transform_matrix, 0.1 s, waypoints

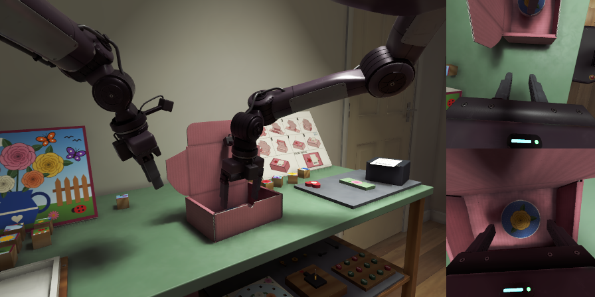R 492 -38 57, 18 1 -98, 7 -100 0, 98. L 476 200 160, 18 -33 -93, -98 -6 -17, 31. Base. Camera -93 346 323, 85 -49 -17, -50 -86 -3
right matrix: 0.982 0.066 0.176 0.492 0.065 -0.998 0.013 -0.038 0.176 -0.001 -0.984 0.057; gripper: 0.098
left matrix: 0.004 -0.983 0.182 0.476 -0.942 -0.064 -0.330 0.200 0.336 -0.170 -0.927 0.160; gripper: 0.031
base: 0.000 0.000 0.000

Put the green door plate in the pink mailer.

right matrix: 0.984 0.051 0.171 0.490 0.050 -0.999 0.009 -0.044 0.171 -0.001 -0.985 0.081
left matrix: 0.007 -0.983 0.182 0.476 -0.943 -0.067 -0.327 0.200 0.334 -0.170 -0.927 0.160
